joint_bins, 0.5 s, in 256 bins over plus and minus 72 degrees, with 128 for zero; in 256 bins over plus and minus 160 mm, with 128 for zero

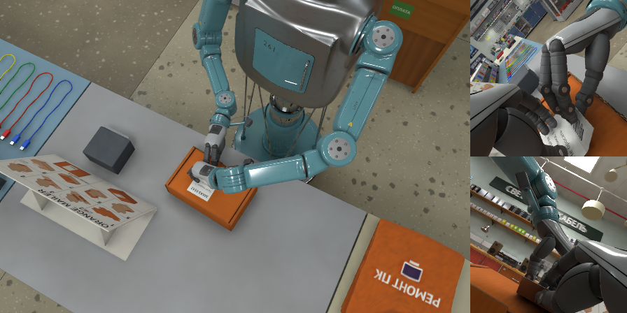R joints 9 17 -48 104 110 33 -84, 485 -21 944, 74 35 -58, 62 1 79, 0, tips 16 41 124, 21 52 125, 4 53 125. L joints 73 13 -79 62 96 -55 -52, 532 -19 937, 6 -3 -100, -2 100 -3, 27, tips 16 -26 124, 22 -68 125, 4 -69 126. Torso joints 372. Base. Camera 835 305 2170, -32 -22 -92, -54 84 -1

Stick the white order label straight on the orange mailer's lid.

128 128 128 128 128 128 128 0 128 131 127 128 127 127 128 128 128 127 127 128 126 128 129 126 75 128 128 128 128 128 128 128 128 128 128 128 128 128
